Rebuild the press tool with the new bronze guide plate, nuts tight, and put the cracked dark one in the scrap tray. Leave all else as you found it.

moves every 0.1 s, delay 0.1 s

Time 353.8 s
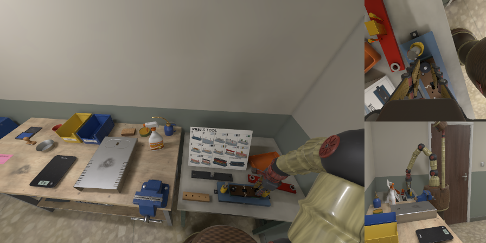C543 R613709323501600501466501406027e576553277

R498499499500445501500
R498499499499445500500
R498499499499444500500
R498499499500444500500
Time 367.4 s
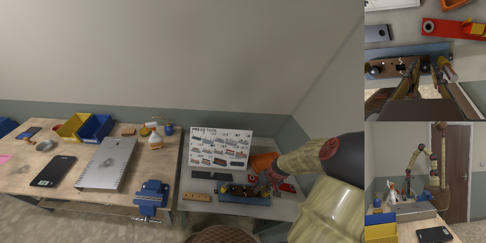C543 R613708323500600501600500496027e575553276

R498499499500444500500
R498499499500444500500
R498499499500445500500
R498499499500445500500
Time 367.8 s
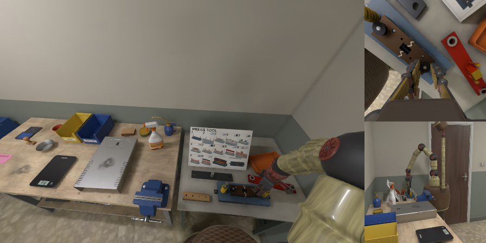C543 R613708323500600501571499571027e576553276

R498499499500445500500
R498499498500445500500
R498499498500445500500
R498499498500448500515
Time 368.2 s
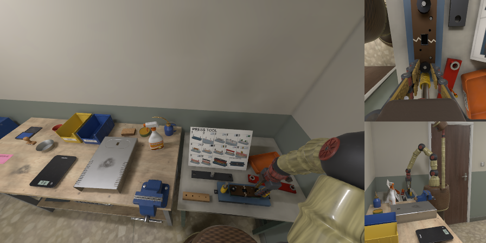C543 R613708323500600501497499600027e576553276

R498499499500466500506
R498498499500486500500
hold
R499498499500503499500
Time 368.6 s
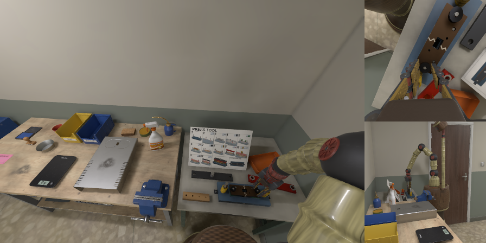C543 R612708323500600500456500590033e575553276

R499498499500522499500
R499498499500543500500
R499498499501552500500
R500499499500554500500
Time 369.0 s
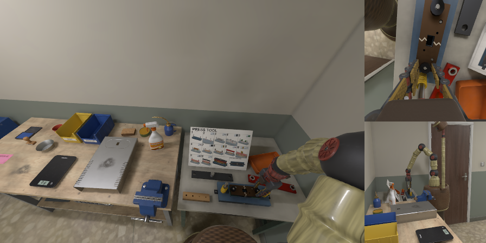C543 R612708323500600500497500600033e575553276

R499499499500554500500
R499499500500554500500
R499498499500554500500
R499498499500554500500
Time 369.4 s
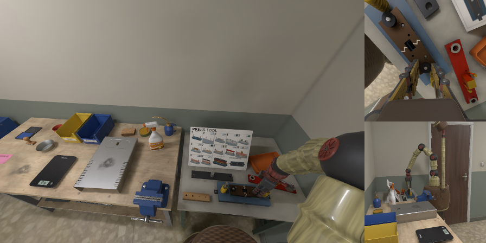C543 R612708323500600500570500572033e575553276

R500498499500553500500
R499499499500553500500
R499499498500554500500
R499498499500554500500
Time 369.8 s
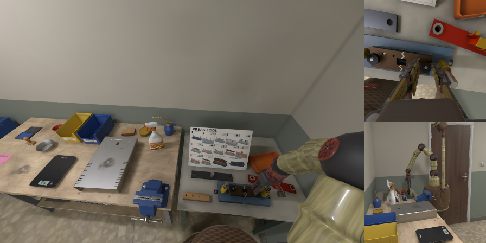C543 R612708323500600500600500500033e575553276

R500498499500554500500
R499499499500554500500
R499499499500554500500
R499498499500554500500
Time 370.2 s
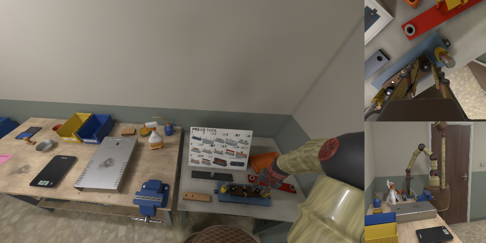C543 R612708323500600500569500428033e575553276

R499498499500554500500
R499498499500554500500
R499498499500553500500
R499499499500553500500
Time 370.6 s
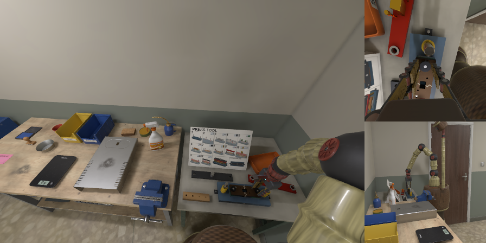C543 R612708323500600500497500400033e575553276

R499499499500554500500
R499499499500554499500
R500498499500554499500
R499498499501554500500
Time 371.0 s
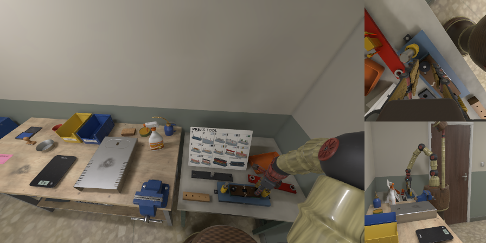C543 R612708323500600500426500433033e575553276

R499498499501554500500
R499499499500550500483
R500499499500533500500
R500498499500514500500
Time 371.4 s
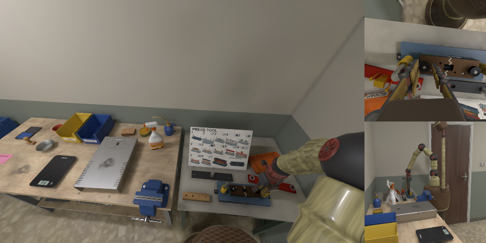C543 R612708323500600500400500501033e575553276

R500498499
hold
hold
hold
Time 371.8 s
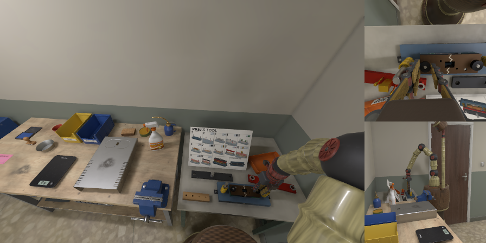C543 R613708323500600500400500507027e575553276

hold
R498499499500477500500
R498499499500455500500
R498499499500445500500
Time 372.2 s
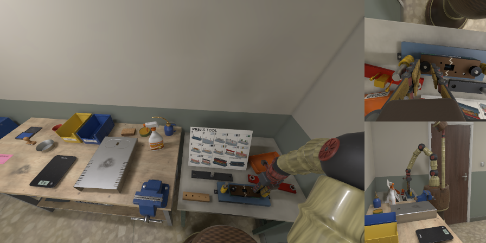C543 R613708323500600500401500485027e575553276

R498499499500444500500
R499499499500444500500
R499499499500444500500
R499499499500445500500
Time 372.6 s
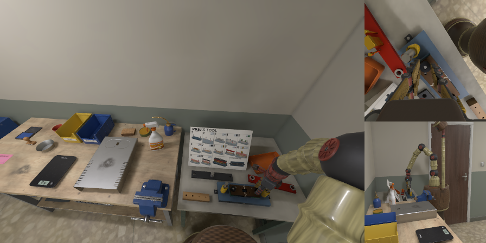C543 R613708323500600500444500417027e575553276

R499499499500445500500
R499499499500445500500
R499499499500445500500
R499499499500445500500
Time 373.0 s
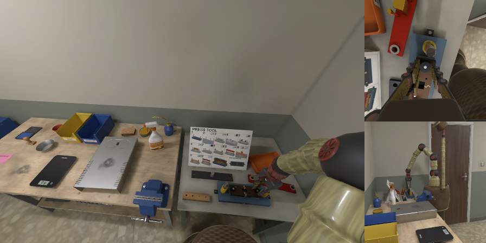C543 R613708323500600500522500402027e575553276

R499499499500445500500
R499499499500445500500
R499499499500445500500
R499499499500445500500
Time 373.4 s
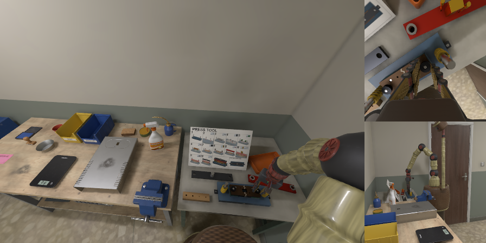C543 R613708323500600500586500449027e575553276

R499499499500445500500
R499499499500445500500
R499499500500445500500
R498499500500444500500
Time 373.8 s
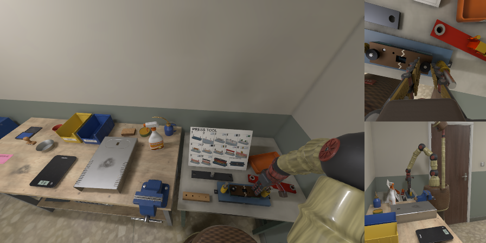C543 R613708323500600500596500528027e575553276

R498499500500444500500
R498499499500445500500
R498499499500445500500
R498500499500445500500
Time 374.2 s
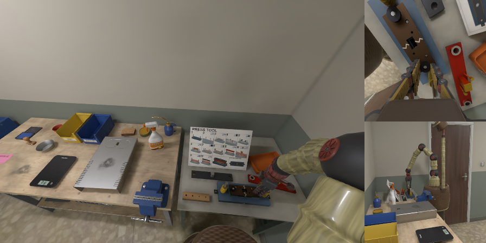C543 R613708323500600500545500590027e575553276

R498500499500445500500
R498500499500445500500
R498500499500448500514
R497499499500466500507
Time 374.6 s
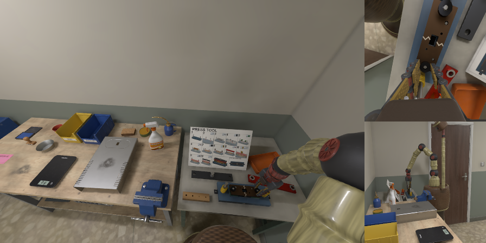C543 R613708323500600500465500594027e575553276

R497499499500486500500
hold
R499498499500503500500
R500498499500522500500
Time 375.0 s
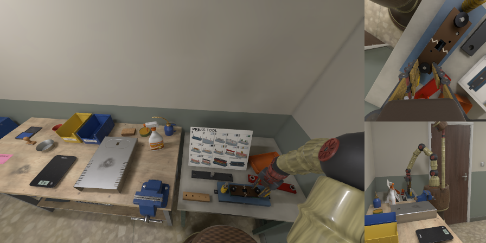C543 R612708323500600500446500584034e575553275

R500498499500542500500
R499498499500552500500
R499498499500554500500
R499498499500554500500
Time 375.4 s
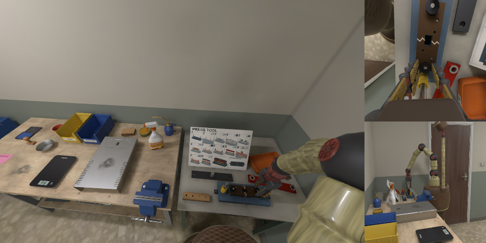C543 R612708323500600500505500600034e575553275

R500498499500554499500
R500499499500554499500
R499499499500554500500
R499499499500554500500
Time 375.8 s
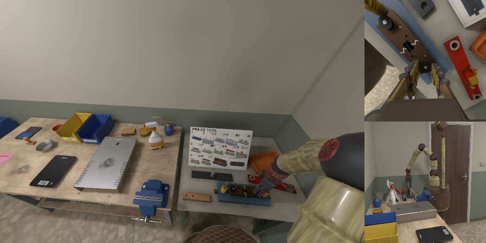C543 R612708323500600500575500566034e575553275

R499498499500554500500
R499498499500553500500
R499498499500553500500
R499499499500554500500
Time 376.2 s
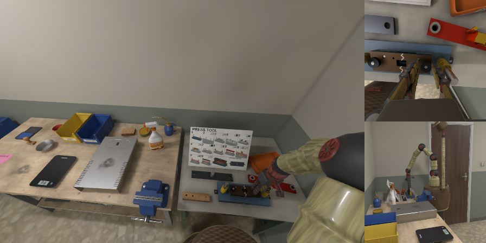C543 R612708323500600500600500492034e575553275

R499499499500554500500
R499498499500554500500
R499498499500554500500
R500498499500554500500
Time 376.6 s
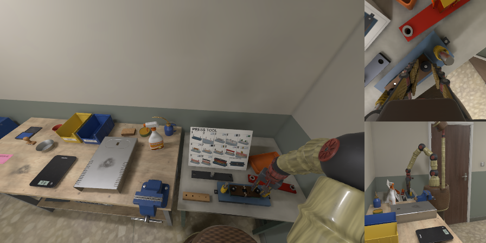C543 R612708323500600500563500423034e575553275

R500499499500554499500
R499499499500553499500
R498499499500553500500
R499498499501554500500
